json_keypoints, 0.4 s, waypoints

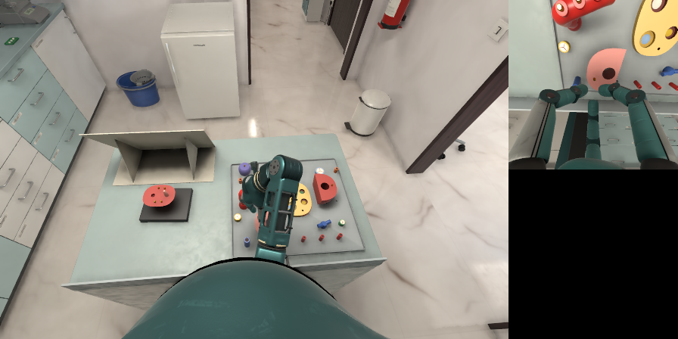R 440 -52 1016, -9 -2 -100, -45 -89 6, 20, tips 0 -19 153, 16 9 152, -16 9 152. Base. Head -5 54. Camera 103 -7 1722, 58 -5 -81, -9 -100 0
{"arm": {"points": [451.1, -49.0, 1135.3, 449.3, -33.9, 1014.6, 431.3, -69.7, 1017.1], "thumb": [0.0, -18.8, 152.9], "index": [16.0, 9.2, 152.0], "middle": [-15.5, 9.0, 152.0]}, "base": [0.0, 0.0, 0.000], "head": [-0.086, 0.951]}

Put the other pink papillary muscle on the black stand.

{"arm": {"points": [378.2, -84.4, 1068.1, 368.8, -81.4, 946.8, 354.2, -118.7, 953.9], "index": [16.2, 9.5, 152.1], "middle": [-15.5, 9.7, 152.1]}, "base": [-0.1, 0.0, 0.000], "head": [-0.083, 0.951]}
